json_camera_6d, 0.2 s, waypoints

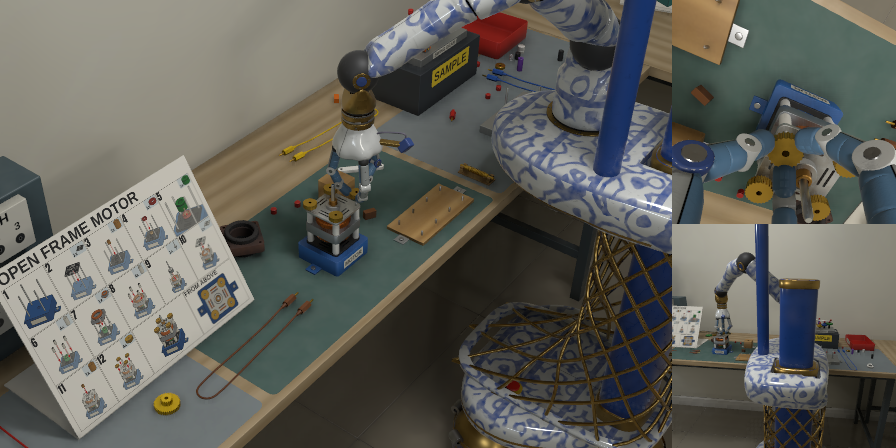R 39 -64 1885, 0 79 61, -70 43 -57, 19, tips 0 -16 146, 16 8 146, -15 9 146. Base. Camera 1257, 0 -79 -61
{"arm": {"position": [0.039, -0.064, 1.885], "rotation": [0.715, 0.426, -0.555, -0.699, 0.435, -0.567], "gripper": 0.019, "thumb": [0.000, -0.016, 0.146], "index": [0.016, 0.008, 0.146], "middle": [-0.015, 0.009, 0.146]}, "base": [0.000, 0.000, 0.000]}

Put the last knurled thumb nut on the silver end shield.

{"arm": {"position": [0.038, -0.061, 1.888], "rotation": [0.715, 0.426, -0.555, -0.700, 0.434, -0.568], "gripper": 0.003, "thumb": [0.000, -0.009, 0.142], "index": [0.005, 0.002, 0.140], "middle": [-0.005, 0.004, 0.141]}, "base": [0.000, 0.000, 0.000]}
